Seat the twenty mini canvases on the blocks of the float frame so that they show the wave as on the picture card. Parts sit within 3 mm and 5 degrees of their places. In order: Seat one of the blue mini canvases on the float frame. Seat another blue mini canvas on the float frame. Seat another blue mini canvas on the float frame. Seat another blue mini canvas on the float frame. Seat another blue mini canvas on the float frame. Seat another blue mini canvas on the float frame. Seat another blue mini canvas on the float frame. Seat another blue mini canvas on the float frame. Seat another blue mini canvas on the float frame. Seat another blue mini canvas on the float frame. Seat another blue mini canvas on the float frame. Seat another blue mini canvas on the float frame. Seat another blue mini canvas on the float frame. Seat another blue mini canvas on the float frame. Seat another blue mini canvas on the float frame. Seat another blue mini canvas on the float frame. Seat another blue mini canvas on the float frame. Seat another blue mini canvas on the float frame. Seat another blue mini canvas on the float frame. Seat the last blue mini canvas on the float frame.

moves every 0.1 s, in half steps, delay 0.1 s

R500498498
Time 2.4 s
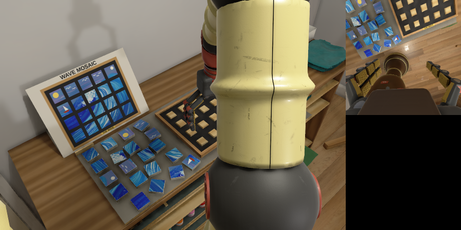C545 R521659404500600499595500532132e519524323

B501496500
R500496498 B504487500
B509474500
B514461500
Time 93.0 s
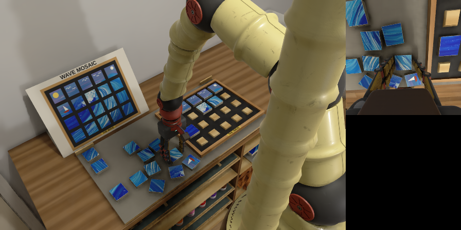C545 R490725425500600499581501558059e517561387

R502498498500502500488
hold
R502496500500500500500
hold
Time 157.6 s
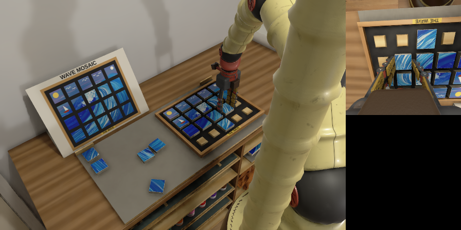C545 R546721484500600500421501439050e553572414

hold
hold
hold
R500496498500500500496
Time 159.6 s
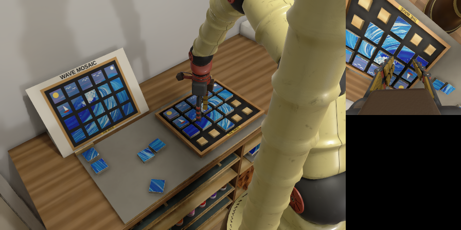C545 R512710462501600501486501401059e534559399

R392498430498428502500
R392498430498428502500
R392504430498428502500
R396510432498430502500
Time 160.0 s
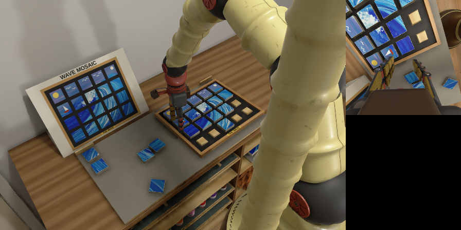C545 R492711450500600501530501405059e525558393

R409520439500438502500
R426526451500450502500
R455524468498468502500
R477516484498484502500
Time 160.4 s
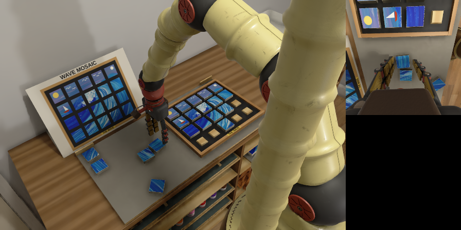C545 R474715439500600501565500424059e514561388

R494508495500494502500
hold
hold
hold
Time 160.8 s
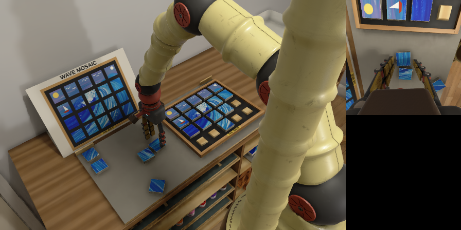C545 R472717438500600500569500427059e511563388

hold
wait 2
R506496501
hold
hold
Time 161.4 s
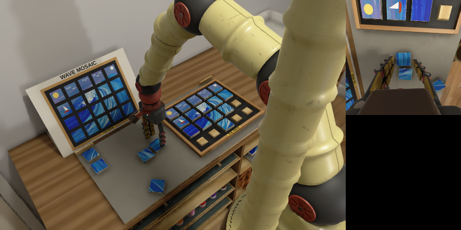C545 R473717438500600500568500427059e511563388

hold
R502508498
R502518498
R502528498
R502526500
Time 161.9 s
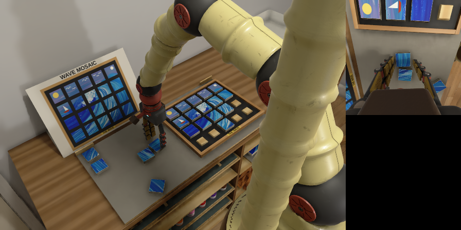C545 R473719438500600500568500427059e511564389

R504522498
R502514500
hold
R502500498
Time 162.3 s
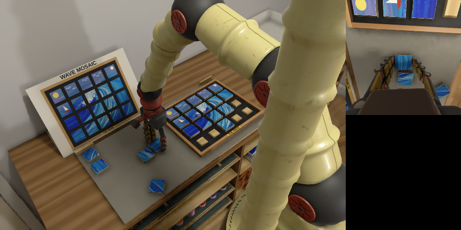C545 R473725438500600500568500427059e510568391

hold
R502496498500502500488
hold
hold
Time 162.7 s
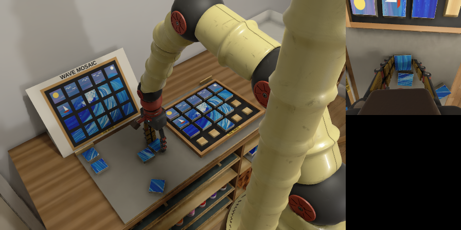C545 R473725438500600500568500427059e510568391

hold
hold
hold
hold
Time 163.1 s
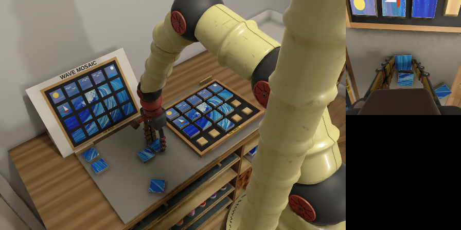C545 R473725438500600500568500426051e510568391

hold
R502496498500500502495
hold
hold
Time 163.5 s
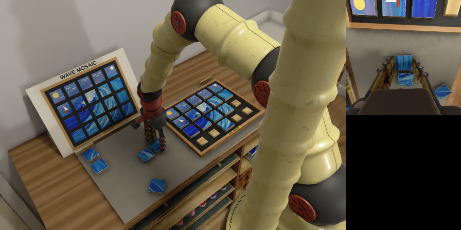C545 R473725438500600500568500426050e510568391

hold
R502480500
R504462500500498500500
R508448503500496500500
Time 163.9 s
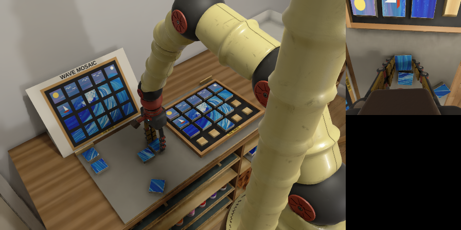C545 R473723438499600500568501427050e510568391

R519448508500492498500
R540452524500482498500
R565460540500470500500
R591472555498458500500
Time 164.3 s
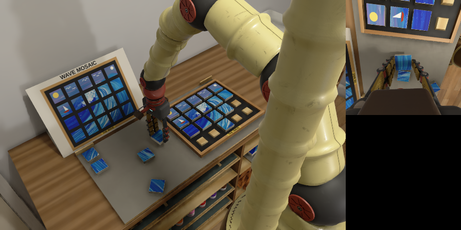C545 R478713442500600501574501433050e514561389

R606480566500450500500
R614488571500446498500
R614494571500444498500
R614496571500444498500
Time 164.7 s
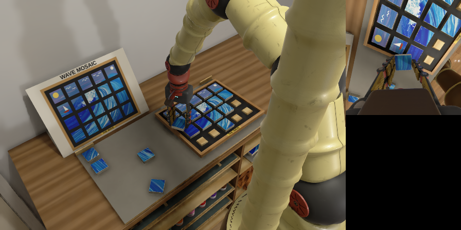C545 R499710455499600499593501463050e527559394

R614496573502444498500
R616496573502444498500
R616498571502444498500
R616498573502444498500
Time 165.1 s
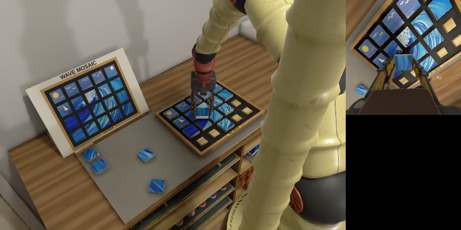C545 R522710470499600499600501502050e539561402

R614498573502444498500
R614500571502446498500
R610506566500446498500
R597510561502452498500
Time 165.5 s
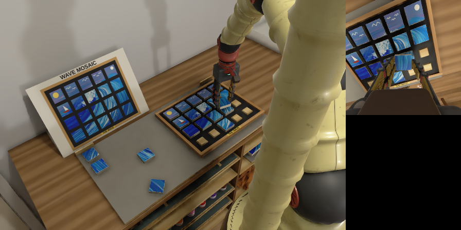C545 R548711486499600499590502544050e555568411

R578514549502462498500
R548512529502476498500
R523508514502488498500
hold
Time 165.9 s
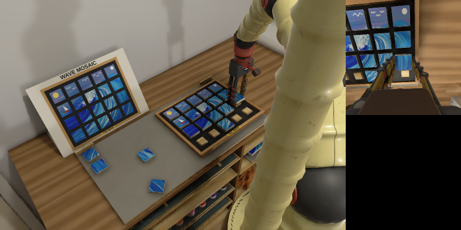C545 R559714493499600499580501560050e561573416

hold
hold
hold
R500498498
hold
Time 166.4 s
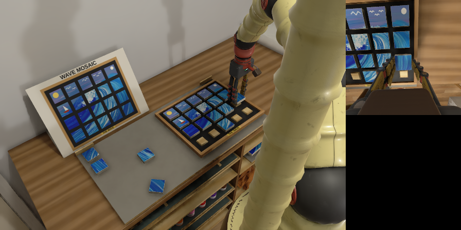C545 R559715493500600499580501560050e561573416

hold
R496496496
hold
hold
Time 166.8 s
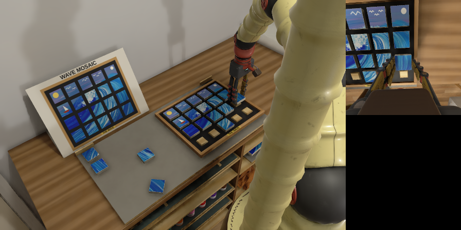C545 R559715493499600499580501560050e561573416

hold
R498504498500498500500
R498512498
R498518498
R500518498
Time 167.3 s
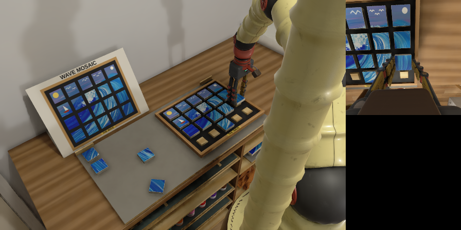C545 R559717493499600499579501561050e561575417

R500516498
R500512498
R498508498
R498506498500500500510
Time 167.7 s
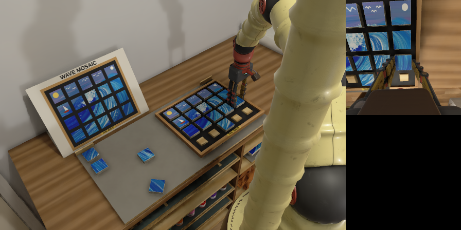C545 R559720493499600499579501561050e561577418

hold
hold
hold
R500498498500500498503
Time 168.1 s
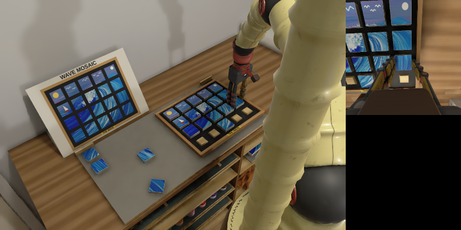C545 R559722493499600499579501561050e561578418

R500496498
R498496498500500500493
hold
hold
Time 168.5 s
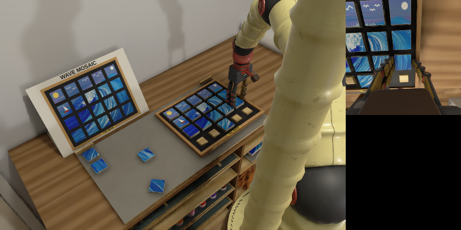C545 R559721493500600499579500561056e561578418

hold
hold
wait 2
R498496496
hold
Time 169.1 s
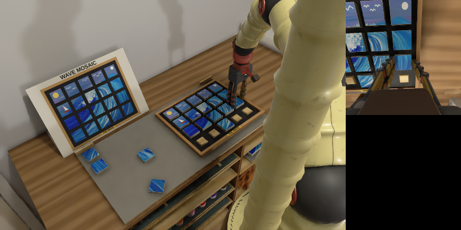C545 R559722493500600499579501561052e561578418

hold
hold
R500478498
R498462498
R492452495
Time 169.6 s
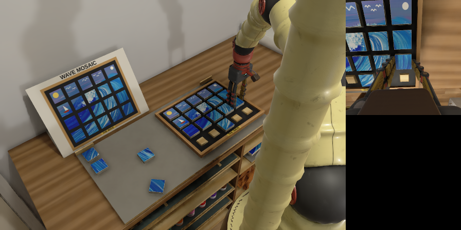C545 R559718493500600499579501561052e561576417

R481460488500500500507
R456468478
R429474467
R398480454500498500500
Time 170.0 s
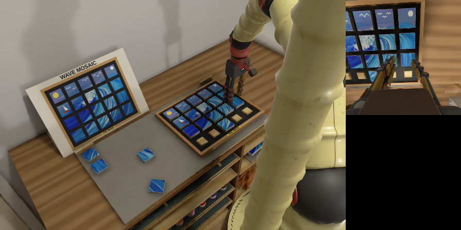C545 R553712491500600499579501561053e559571414

R380484447
R371490442
R371494442
R371498442
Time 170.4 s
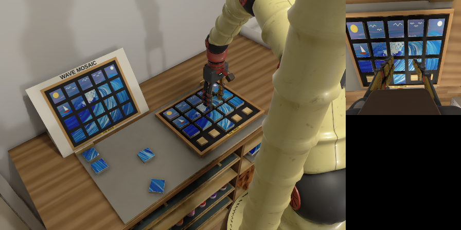C545 R529710481500600500579500562059e546566409

R371498444500498502500
R371498444
R371496442500498502500
R373496442
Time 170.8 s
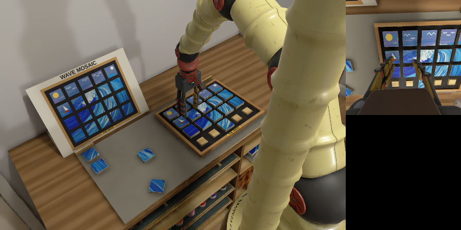C545 R502710470501600500578500562059e532564403

R373496442
R373496444
R373496444500498502500
R373496444
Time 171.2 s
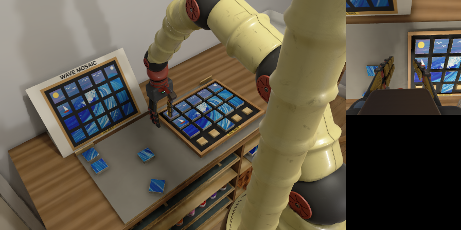C545 R473710457501600500578499563059e514566395

R373498442
R373496444
R373496444
R375496444498498502500
